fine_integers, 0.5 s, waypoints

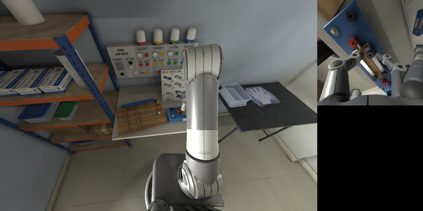R 577 -54 950, 1 -1 -100, 89 -45 1, 30, tips 0 -28 176, 30 120 161, 0 25 178, -30 118 163. Base. Camera 15 158 1683, 61 1 -79, 2 -100 0
57697,-5396,95001,26713,16363,10,2990,0,-2807,17588,3034,11992,16081,0,2513,17794,-3034,11767,16319,0,0,0

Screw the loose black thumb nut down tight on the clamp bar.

57693,-5415,94927,14453,27884,-50,3054,0,-2781,17562,3034,12419,15723,0,2585,17777,-3034,12391,15815,-2,-1,-1
